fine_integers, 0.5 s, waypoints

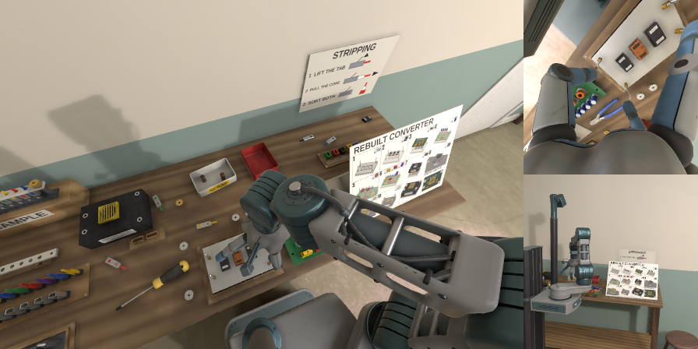R 24 362 128, 0 0 -100, -2 100 0, 71, tips 0 -43 157, 124 0 138, 0 46 157, -124 0 138. Base. Head 70 58. Camera -36 228 696, 18 50 -85, 94 -34 0
2398,36209,12833,283,-31414,-15,7065,0,-4319,15733,12367,0,13836,0,4646,15744,-12380,0,13827,0,0,0,12204,10118

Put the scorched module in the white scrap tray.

-6019,36615,10762,334,-31357,-21,4689,0,-3043,15632,12269,0,13934,0,2957,15541,-12180,0,13927,-1,1,1,12191,10119
